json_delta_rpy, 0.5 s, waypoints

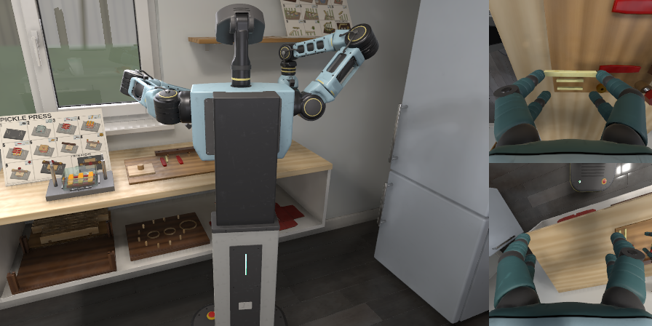R 348 -220 316, 0 0 -100, 0 100 0, 112, tips 19 -66 131, 19 66 131, -19 66 131, -19 -66 131. L 441 120 113, 2 -5 -100, 96 29 1, 72, tips 19 44 131, 19 -44 131, -19 -40 131, -19 38 131. Base. Camera -1078 95 656, 92 -9 -38, -9 -100 1

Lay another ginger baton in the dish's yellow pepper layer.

{"right": {"position": {"x": -0.3, "y": 1.8, "z": 0.5}, "rotation": {"roll": -0.1, "pitch": -0.1, "yaw": 0.0}, "ring": {"ring_x": 0.0, "ring_y": 0.1, "ring_z": 0.0}}, "left": {"position": {"x": -63.6, "y": 210.5, "z": 40.0}, "rotation": {"roll": 0.2, "pitch": 0.5, "yaw": 0.0}, "grip": 0.51, "thumb": {"thumb_x": 0.0, "thumb_y": -3.6, "thumb_z": 0.1}, "index": {"index_x": 0.0, "index_y": 5.8, "index_z": 0.1}, "middle": {"middle_x": 0.0, "middle_y": -0.4, "middle_z": 0.0}, "ring": {"ring_x": 0.0, "ring_y": 1.0, "ring_z": 0.0}}, "base": {"forward": -0.1, "left": -0.1, "turn_left": 0.0}}
